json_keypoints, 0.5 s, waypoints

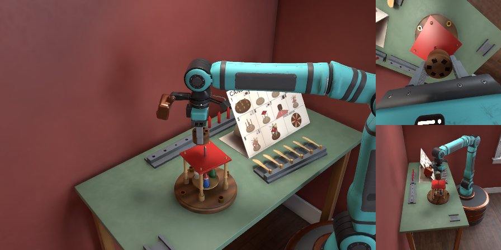R 522 353 268, -1 0 -100, -64 77 0, 57. Camera -178 1022 961, 63 -55 -56, -68 -74 -4
{"arm": {"points": [523.1, 353.5, 388.0, 546.5, 323.7, 267.8, 497.7, 382.7, 268.1]}}

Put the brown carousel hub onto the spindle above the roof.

{"arm": {"points": [519.1, 339.8, 366.5, 539.1, 313.6, 246.4, 496.9, 365.2, 246.6]}}
